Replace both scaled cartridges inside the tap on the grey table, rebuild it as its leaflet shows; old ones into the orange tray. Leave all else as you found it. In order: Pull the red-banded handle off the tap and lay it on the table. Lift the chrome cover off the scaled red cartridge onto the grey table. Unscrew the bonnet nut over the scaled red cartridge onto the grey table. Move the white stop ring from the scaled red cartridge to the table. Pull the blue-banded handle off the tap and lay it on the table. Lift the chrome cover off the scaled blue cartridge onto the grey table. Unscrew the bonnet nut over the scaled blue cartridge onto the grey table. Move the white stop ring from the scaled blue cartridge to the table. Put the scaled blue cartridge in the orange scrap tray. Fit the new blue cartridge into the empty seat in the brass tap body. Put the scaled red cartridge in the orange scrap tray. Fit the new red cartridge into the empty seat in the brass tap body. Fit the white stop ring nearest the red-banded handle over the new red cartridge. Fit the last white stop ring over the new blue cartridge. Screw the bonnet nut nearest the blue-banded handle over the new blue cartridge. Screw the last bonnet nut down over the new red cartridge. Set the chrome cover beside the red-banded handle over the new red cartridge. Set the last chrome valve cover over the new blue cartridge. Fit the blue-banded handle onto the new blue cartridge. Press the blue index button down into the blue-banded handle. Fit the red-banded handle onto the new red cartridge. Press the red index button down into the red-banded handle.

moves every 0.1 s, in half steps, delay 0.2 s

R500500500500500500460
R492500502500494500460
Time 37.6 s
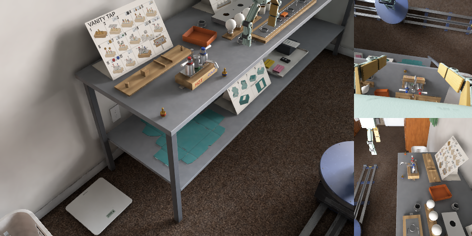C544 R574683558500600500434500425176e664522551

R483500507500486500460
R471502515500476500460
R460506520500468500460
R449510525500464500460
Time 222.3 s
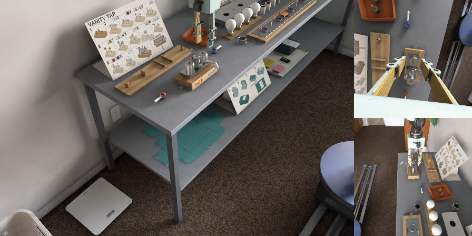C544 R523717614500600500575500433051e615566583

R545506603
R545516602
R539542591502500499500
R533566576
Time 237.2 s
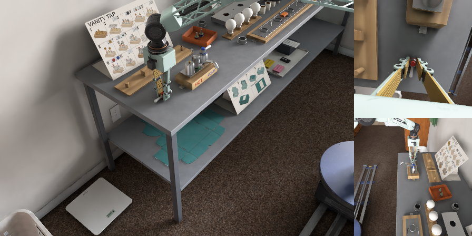C544 R472755560500600500575500433027e581626554

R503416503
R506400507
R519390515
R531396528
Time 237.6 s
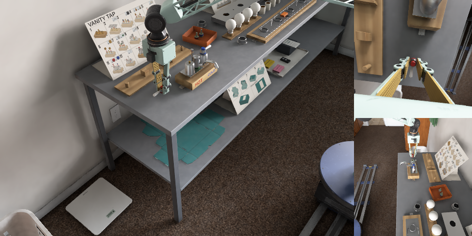C544 R472743560499600500575500433027e582619554

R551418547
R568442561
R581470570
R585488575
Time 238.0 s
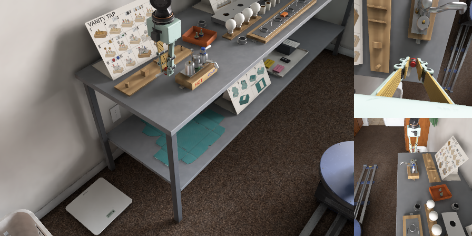C544 R480724568499600500575501433026e590601557

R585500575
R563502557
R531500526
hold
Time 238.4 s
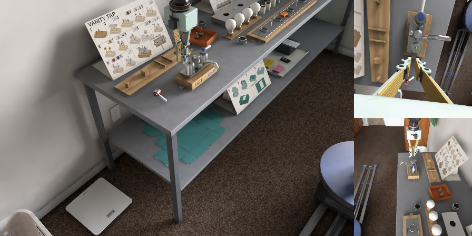C544 R497721583498600499575501433015e600583566

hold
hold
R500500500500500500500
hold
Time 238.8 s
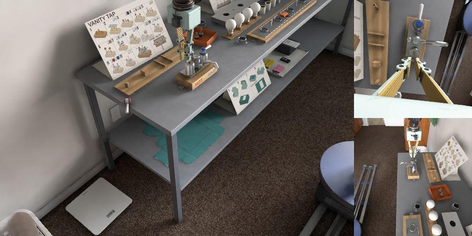C544 R499721584500600500575500433015e602581568

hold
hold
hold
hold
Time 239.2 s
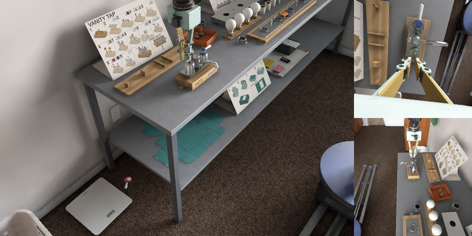C544 R499721585500600499575500433016e602580568

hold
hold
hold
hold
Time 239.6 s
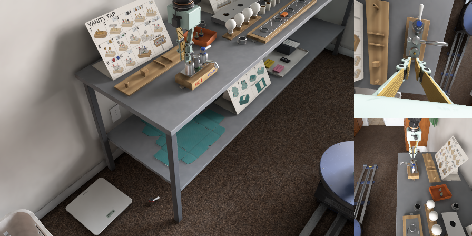C544 R499721585500600499575500433015e602580568

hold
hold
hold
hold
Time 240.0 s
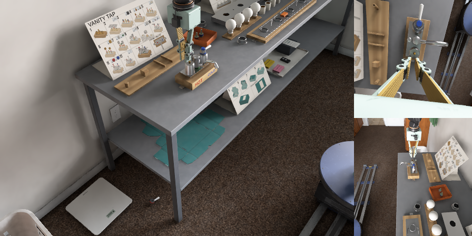C544 R499721585500600499575500433015e602580568

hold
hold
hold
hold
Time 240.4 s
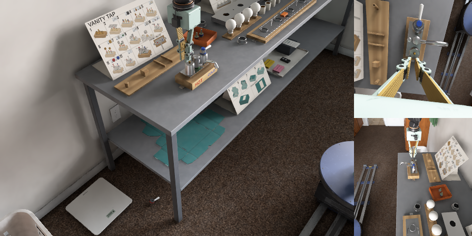C544 R499721585500600499575500433015e602580568

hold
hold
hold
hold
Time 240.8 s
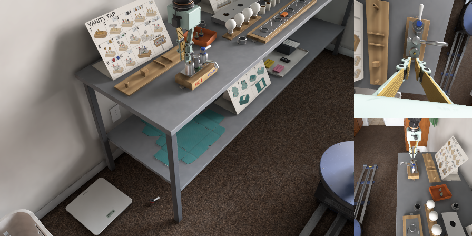C544 R499721585500600499575500433015e602580568

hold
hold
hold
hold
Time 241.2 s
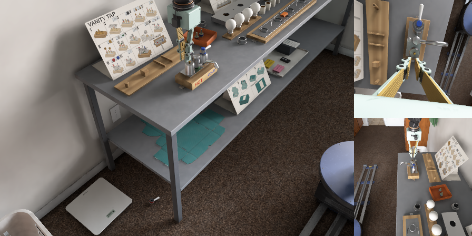C544 R499721585500600499575500433015e602580568

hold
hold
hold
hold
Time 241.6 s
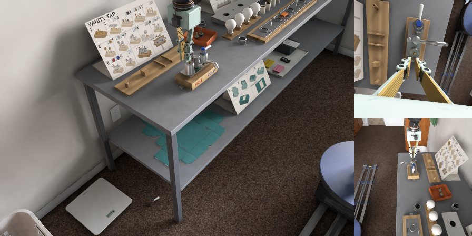C544 R499721585500600499575500433015e602580568

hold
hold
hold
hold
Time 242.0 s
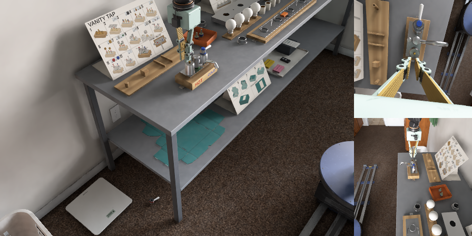C544 R499721585500600499575500433015e602580568

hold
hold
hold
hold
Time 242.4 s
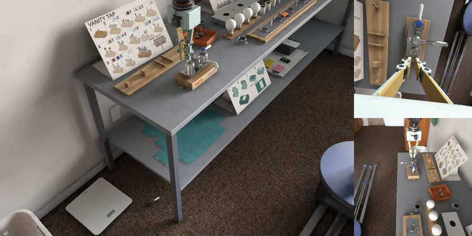C544 R499721585500600499575500433015e602580568

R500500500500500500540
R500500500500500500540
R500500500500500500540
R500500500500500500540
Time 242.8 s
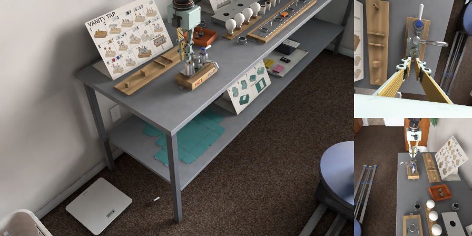C544 R499721585500600499575500433015e602580568

R500500500500500500540
R500500500500500500540
R500500500500500500533
hold
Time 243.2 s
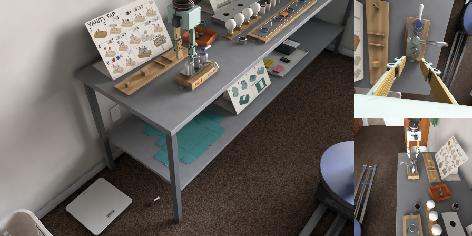C544 R499721585500600499575500433064e602580568

hold
hold
hold
hold
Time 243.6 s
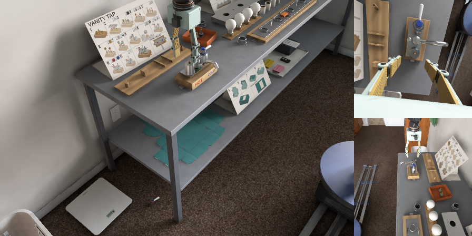C544 R499721585500600499575500433090e602580568

hold
hold
hold
hold
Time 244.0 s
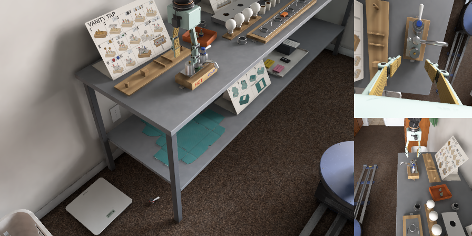C544 R499721585500600499575500433090e602580568

hold
hold
hold
hold
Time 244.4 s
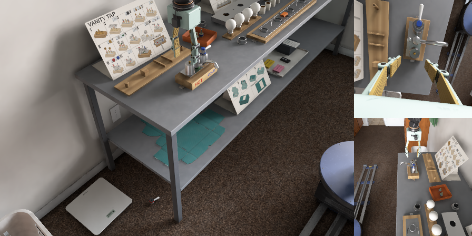C544 R499721585500600499575500433090e602580568

hold
hold
hold
hold
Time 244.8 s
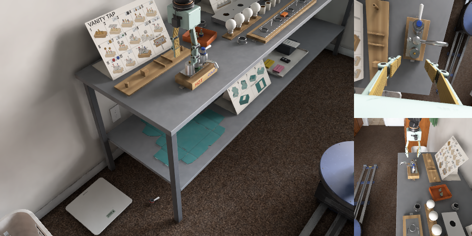C544 R499721585500600499575500433090e602580568

hold
hold
hold
hold
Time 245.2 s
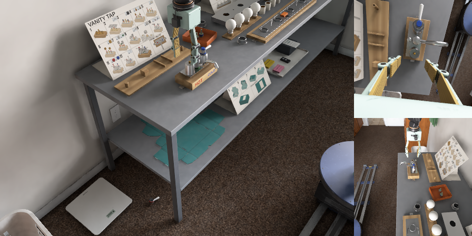C544 R499721585500600499575500433090e602580568

hold
hold
hold
hold
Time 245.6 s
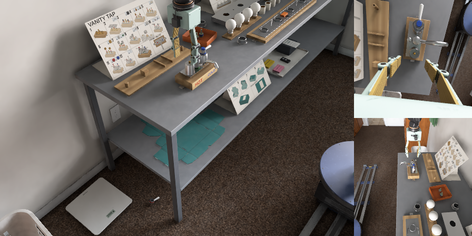C544 R499721585500600499575500433090e602580568

hold
hold
hold
hold
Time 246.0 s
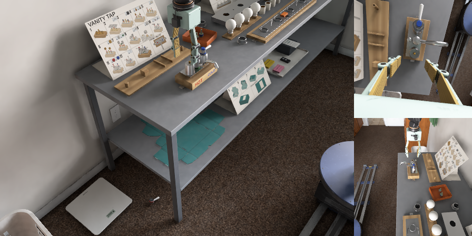C544 R499721585500600499575500433090e602580568

hold
hold
hold
hold
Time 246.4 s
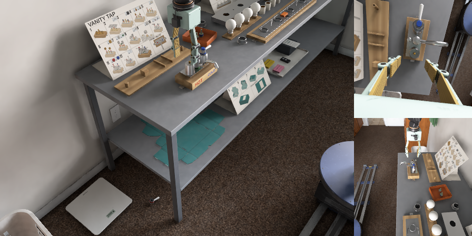C544 R499721585500600499575500433090e602580568

hold
hold
hold
hold
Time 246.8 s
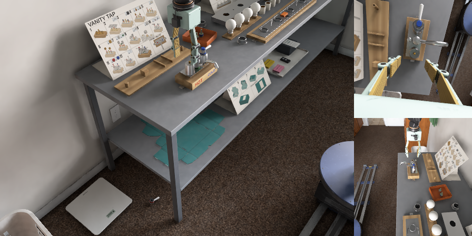C544 R499721585500600499575500433090e602580568

hold
hold
hold
hold
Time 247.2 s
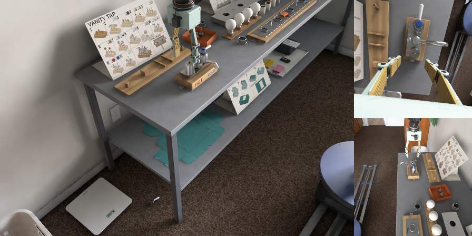C544 R499721585500600499575500433090e602580568

hold
hold
hold
hold
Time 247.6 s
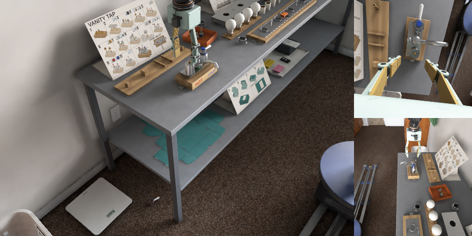C544 R499721585500600499575500433090e602580568

hold
hold
hold
hold
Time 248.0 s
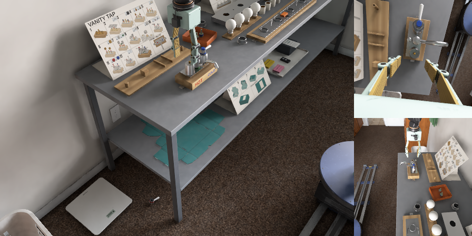C544 R499721585500600499575500433090e602580568

hold
R499480498500500500460
R498460492500500500460
R495444470500500500460
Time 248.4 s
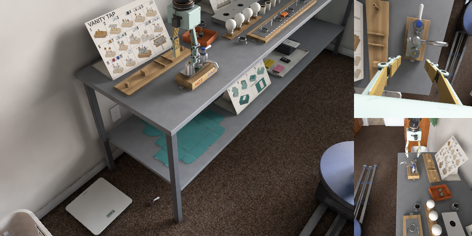C544 R499721585500600499575500433090e602580568

R492450444500500500460
R486468419500500500471
R484486405
R483502394
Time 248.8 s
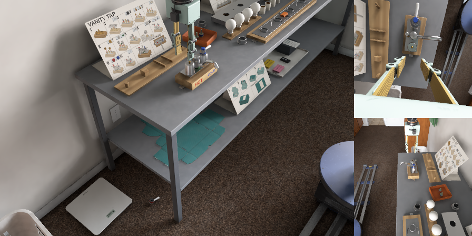C544 R498711576499600499575500433051e604576564

R483504394
R483500394
R482500395
R483500394
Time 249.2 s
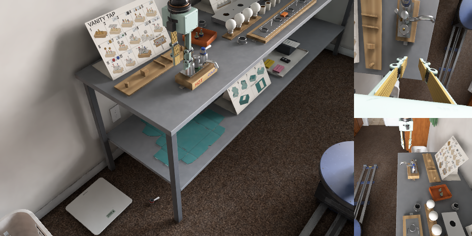C544 R494710555499600500574500433044e603577552

R483500394
R483500394
R482502395
R482500395
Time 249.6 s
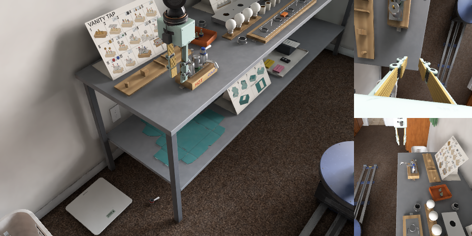C544 R491710533500600500574500433044e600580540

R484500396
R483502394
R483502394
R482502395
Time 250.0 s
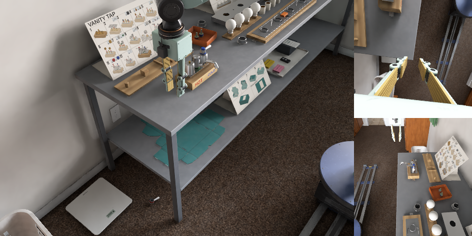C544 R487710510500600500574500433044e598585527

R482500397
R483500401
R486502408
R488502433
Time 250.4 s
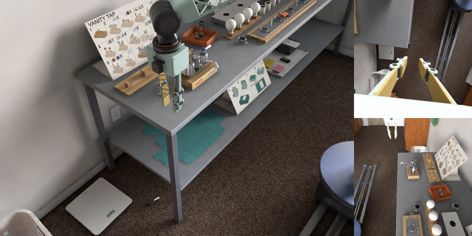C544 R484710488500600500574500433044e596594515

R491502457
R496500480498500501500
hold
hold
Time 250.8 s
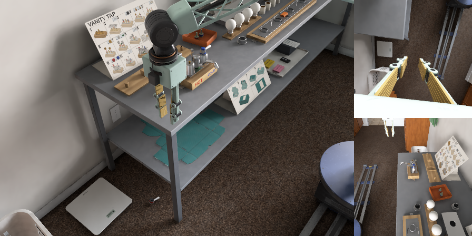C544 R482710476500600500574500433044e594602506

hold
R500502500
R500512500e501512502
R500528500e501528502
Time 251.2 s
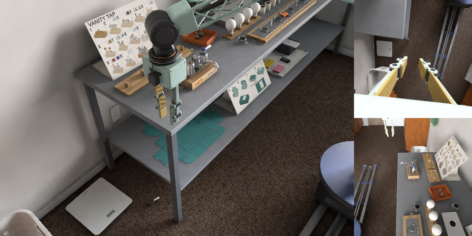C544 R482710475500600500574500433044e594602506

R500544500e500542500
R498550501e498546501
R500552500e498546501
R500548500e500544500
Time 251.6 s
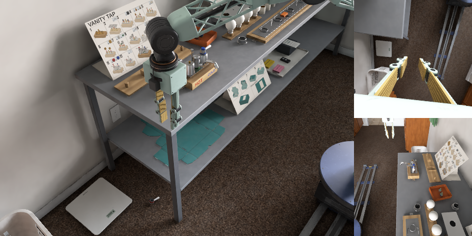C544 R482717475500600499574500433044e594607506

R500546500e500544500
R500542500e500542500
R500542500e500542500
R500540500e500542500
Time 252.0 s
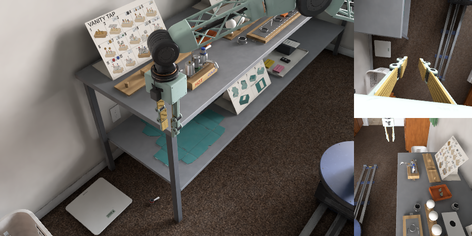C544 R482727475499600499574500433044e594617506

R500540500e500540500
R500542500e500540500
R500540500e500540500
R500538500e500540500
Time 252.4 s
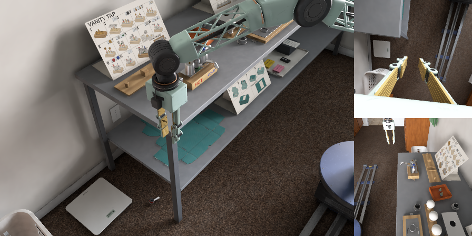C544 R482736475500600499574500433044e594626506

R500532500e501538502
R500520500e502530501
hold
hold
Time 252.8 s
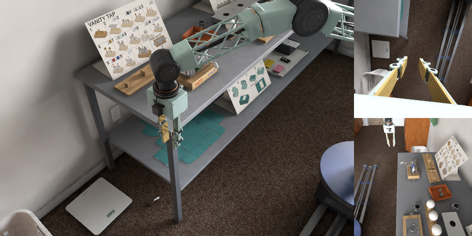C544 R482744475500600499574500433044e594635506

hold
hold
hold
R501500502
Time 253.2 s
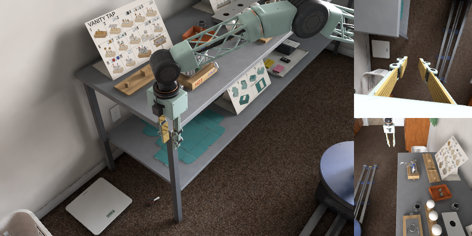C544 R482743475499600499574500433044e594635506

hold
hold
R502500501 B500501500
hold
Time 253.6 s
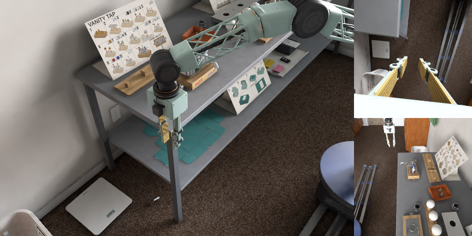C544 R482743475499600499574500433044e594635506

B500502500
R502502501
R503502503 B500502500
R504500505 B500502500
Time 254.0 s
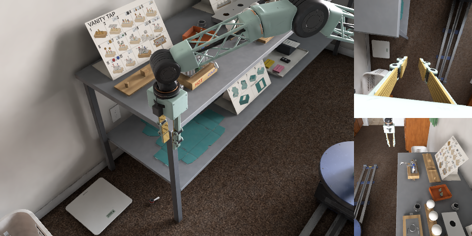C544 R482743475499600499574500433044e594635506

R504500505 B500503500
R506502505 B500503500
R504500505 B500503500
R504500505 B500504500
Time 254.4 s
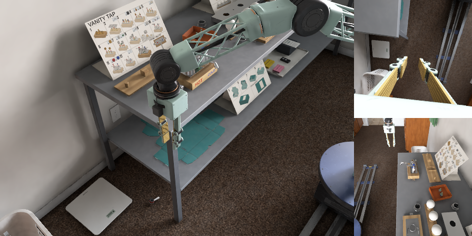C544 R482743475499600499574500433044e594634506

R504500505 B500504500
R506500505 B500504500
R506498507 B500504500
R507498508 B500505500
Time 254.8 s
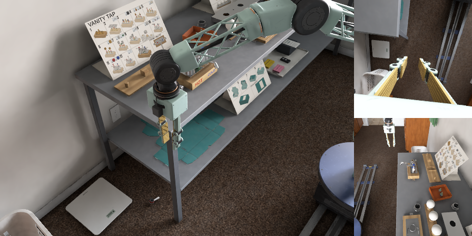C544 R482744475500600499574500433044e593631505

R507500508 B500505500
R507502508 B500505500
R506500507 B500505500
R509500508 B500506500
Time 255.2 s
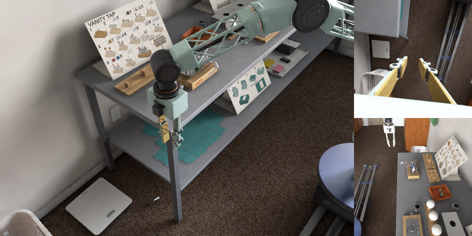C544 R482743475499600499574500433044e593629505

R509500510 B500506500
R509498510 B500506500
R509498510 B500507500
R509500510 B500507500
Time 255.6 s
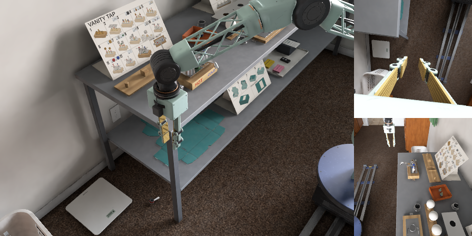C544 R482743476499600499574500433044e593627504

R509502510 B500507500
R509502510 B500507500
R509500510 B500508500
R512498511 B500508500
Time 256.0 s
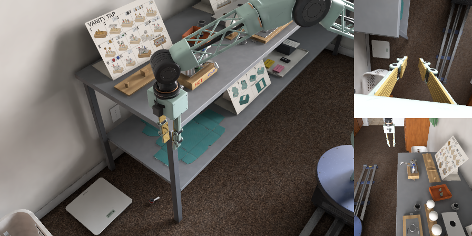C544 R482744476499600499574500433044e592624503

R512498513 B500508500
R510500514 B500509500
R510502514 B500509500
R512500513 B500509500
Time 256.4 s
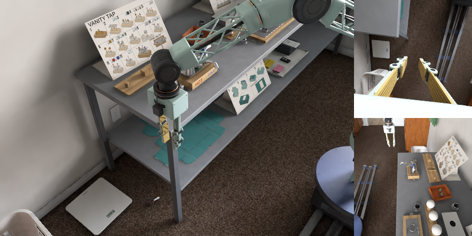C544 R482743475499600499575500433044e591621502

R513498515 B500509500
R513500515 B500509500
R513500515 B500510500
R515498514 B500510500
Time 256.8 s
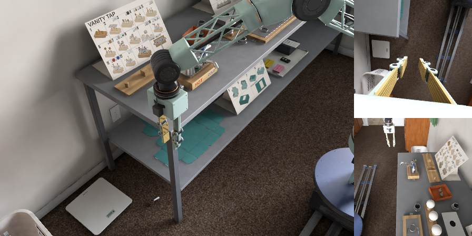C544 R482744475499600499574500433044e590617501

R515500514 B500511500
R515500516 B500511500
R513500515 B500511500
R515498516 B500511500
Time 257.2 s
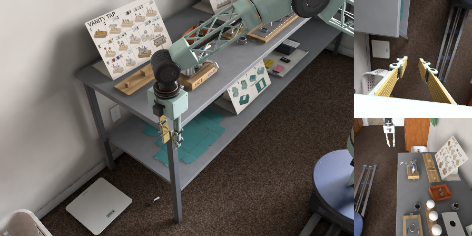C544 R482744475499600499574500433044e589614500

R515500516 B500511500
R515500516 B500511500
R516500518 B500511500
R516498518 B500512500
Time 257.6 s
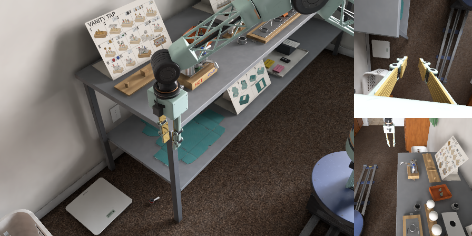C544 R482743475499600499575500433044e588610498

R516498518 B500512500
R516502518 B500513500
R518502520 B500513500
R516500520 B500513500
